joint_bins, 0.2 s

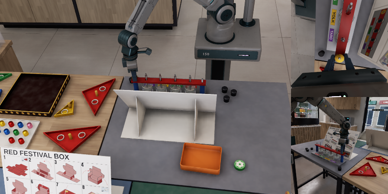R joints 61 41 24 89 -19 54 -137, 459 -399 118, 0 1 -100, 96 28 0, 30. Torso joints 527. Base. Camera 1676 6 1202, -69 -21 -69, -19 98 -10

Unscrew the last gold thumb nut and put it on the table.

113 124 106 130 145 124 205 97 128 128 128 128
